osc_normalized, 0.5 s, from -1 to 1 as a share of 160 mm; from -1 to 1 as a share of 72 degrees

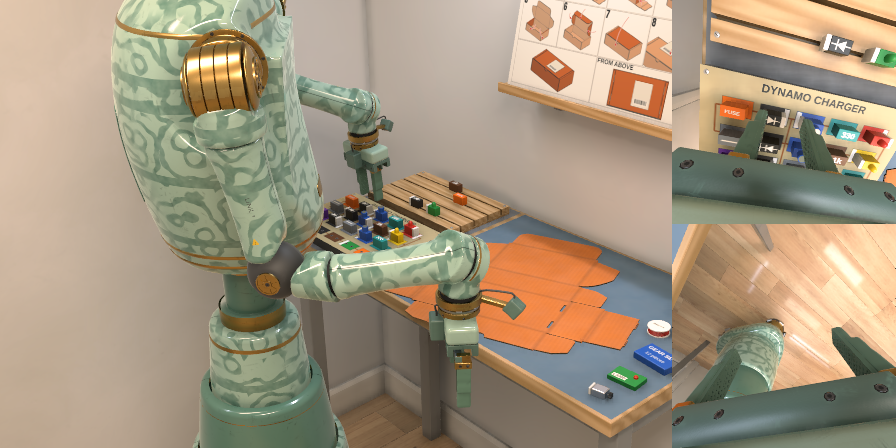R 361 -308 58, 0 0 -100, 0 -100 0, 110. L 233 446 52, 8 5 -100, 61 -80 1, 41. Base. Camera 248 -1554 927, -5 90 -43, 100 2 -7

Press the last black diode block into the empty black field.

[0.000, 0.000, 0.000, 0.000, 0.000, 0.000, -1.00, 0.556, 0.128, -0.033, 0.006, -0.002, 0.000, 0.26, 0.000, 0.000, 0.000]
